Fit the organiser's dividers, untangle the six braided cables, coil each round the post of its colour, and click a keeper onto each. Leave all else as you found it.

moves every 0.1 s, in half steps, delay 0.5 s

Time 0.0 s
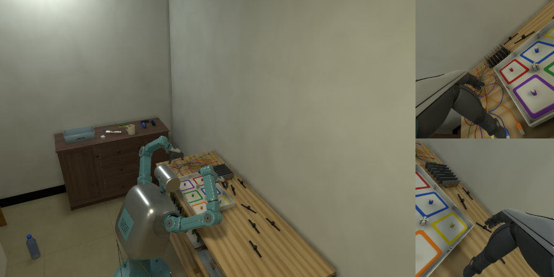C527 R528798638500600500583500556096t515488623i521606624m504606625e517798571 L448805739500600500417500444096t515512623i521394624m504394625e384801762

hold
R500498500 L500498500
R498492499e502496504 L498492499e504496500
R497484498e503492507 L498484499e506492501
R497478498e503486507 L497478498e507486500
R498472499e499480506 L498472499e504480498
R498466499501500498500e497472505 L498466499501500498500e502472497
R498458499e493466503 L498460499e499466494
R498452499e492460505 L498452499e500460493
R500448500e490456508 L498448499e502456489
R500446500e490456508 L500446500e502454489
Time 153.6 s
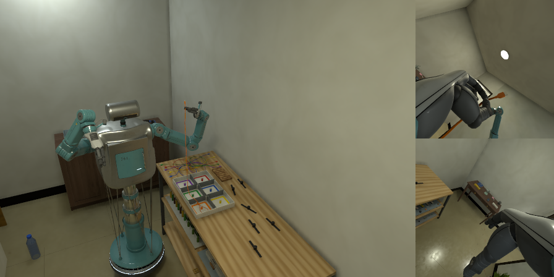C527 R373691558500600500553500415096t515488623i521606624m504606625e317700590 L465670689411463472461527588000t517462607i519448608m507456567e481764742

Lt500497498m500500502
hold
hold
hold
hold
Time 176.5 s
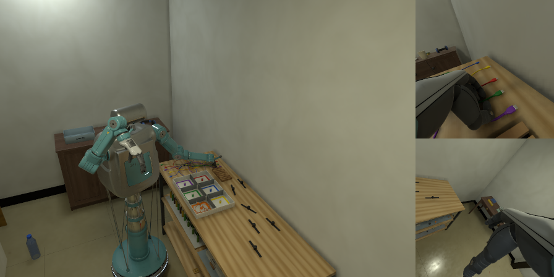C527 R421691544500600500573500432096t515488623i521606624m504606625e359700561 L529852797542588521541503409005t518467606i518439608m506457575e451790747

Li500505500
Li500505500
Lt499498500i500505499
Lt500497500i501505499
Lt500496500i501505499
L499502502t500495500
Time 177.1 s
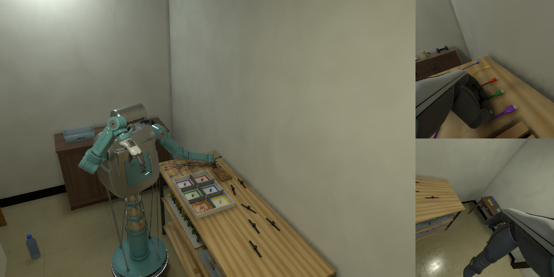C527 R421691544500600500573500432096t515488623i521606624m504606625e359700561 L529852797542588521541503409000t518464607i519444608m506457575e451790747

L500504500t500499499i500501499
Lt500496497i501504497m500500498
Lt500495496i501505496m500500497
Lt500495497m500500497
Lm500500497
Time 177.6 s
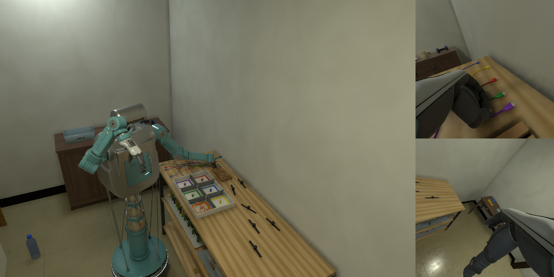C527 R421691544500600500573500432096t515488623i521606624m504606625e359700561 L529852797542588521541503409000t518462607i520449608m506457575e451790747

Lm500500497
L500500500m500500497
L497492501496500502500m500500497
L496482500493500500500m500500497
L493462500494504482500t499496498i500504498m500500497
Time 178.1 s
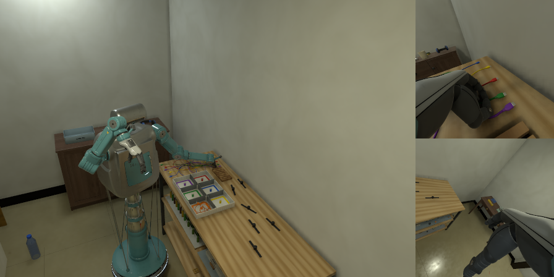C527 R421691544500600500573500432096t515488623i521606624m504606625e359700561 L529852797542588521541503409000t519462607i520449608m506457572e451790747

L486442501498506461500m500499499
L474418505505506447500
L462400505508508441500m500500501
L449388506513508445500e376512511
L439384507515506448500t500495498e383504503
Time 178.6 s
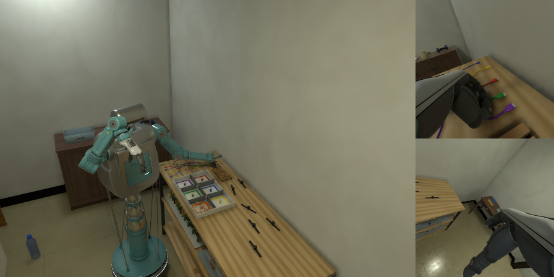C527 R421691544500600500573500432096t515488623i521606624m504606625e359700561 L528850797541589519541501409000t519462607i520449608m506456567e450790748

L438382506519498453500e402504484
L439382504524488454500t500495497i501505497m500500499e428510465
L446380504525474452500e462522444
L451380503524462449500m500499498e497530428
L457378502523450444500e536532419
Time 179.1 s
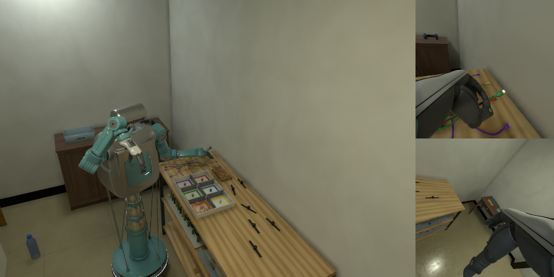C527 R421691544500600500573500432096t515488623i521606624m504606625e359700561 L522828798575563519533489406000t518462607i519449608m506456567e423796751

L460376501519442442500e570528424
L465374500512438451500e604518437
L468372499501436463500e632504457
L468368499494436471500e651486473
L468368499494438475500e657466489
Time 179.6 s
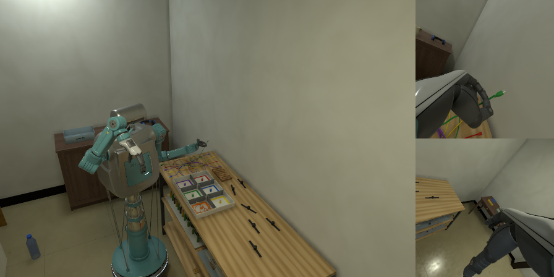C527 R421691544500600500573500432096t515488623i521606624m504606625e359700561 L507796800588523541543493410000t518462607i520449608m506456566e408800741

L471368498492444479500e653446503
L473368498492450479500e640430516
L474368496494460480500e624418524
L474368493494468482500t499496498i500503498m500500501e613410515
L474368493495476485500m500501502e603404505
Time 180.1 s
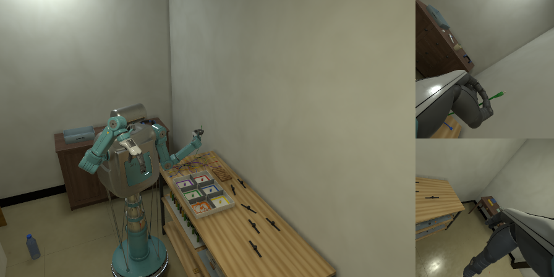C527 R421691544500600500573500432096t515488623i521606624m504606625e359700561 L496762801557490582578477442000t518462607i520449608m506455565e434802728

L475368491497482486500e592396500
L477368491499488490500t500496498m500500502e575394504
L477368491502494492500i501504498e557396518
L479368489507498497500m500500501
L480370487511502502500t500495497i501505497
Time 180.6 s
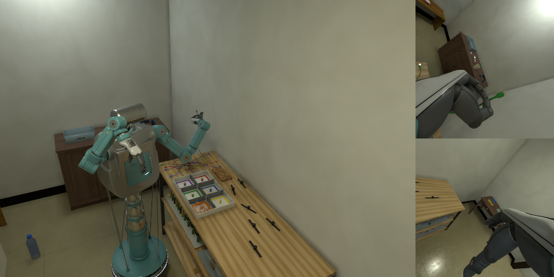C527 R421691544500600500573500432096t515488623i521606624m504606625e359700561 L488728801518489598589459479000t518462607i520449608m506455565e469784731

L481370486516504505500m500500499
L480370483519508507500m500500498
L481370481523510512500
L482370480527510514500m500500498
L485370479531512514500
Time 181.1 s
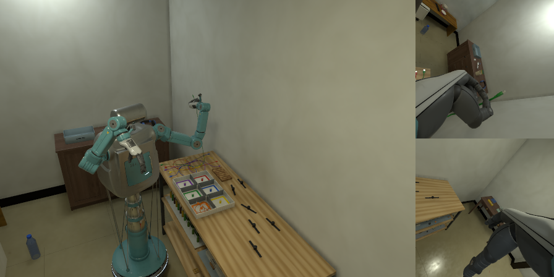C527 R421691544500600500573500432096t515488623i521606624m504606625e359700561 L480690798507488599587451488000t518462607i520449608m506456567e488752737

L484370476533514515500
L485370474536514515500
L485368472538514514500
L486368470538514511500
L486368470537514509500
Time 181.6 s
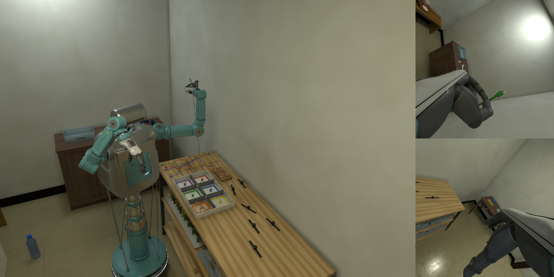C527 R421691544500600500573500432096t515488623i521606624m504606625e359700561 L476659794513474596589461477000t518462607i519449608m507456565e489735745

L485368467535512508500
L485370467535512505500
L483374466534512502500e478420470
L485380467533514499500e473426479
L489398472532514498500
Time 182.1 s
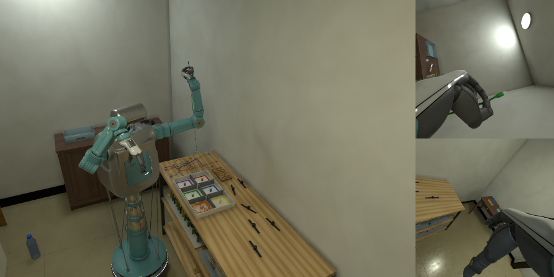C527 R421691544500600500573500432096t515488623i521606624m504606625e359700561 L472625787528452583589482459000t518462607i519449608m507456565e489716742

L491418476530512497500
L494444482530512497500
L498464487528512496500
L500484493518508497500
L499494497
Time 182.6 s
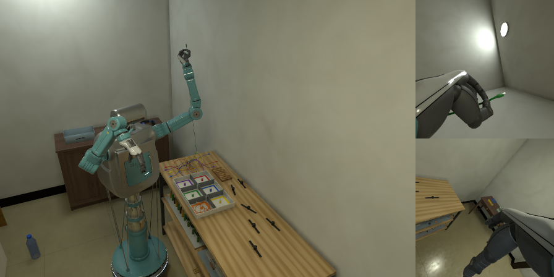C527 R421691544500600500573500432096t515488623i521606624m504606625e359700561 L468592780538433564586499448000t518462607i519449608m507456565e485696733

hold
hold
hold
hold
hold
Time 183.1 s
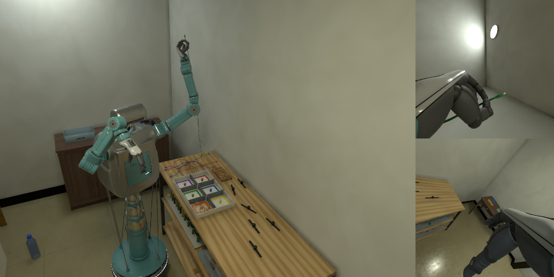C527 R421691544500600500573500432096t515488623i521606624m504606625e359700561 L467578775541420544581509442000t518462607i519449608m507456565e482690733

hold
hold
hold
hold
hold
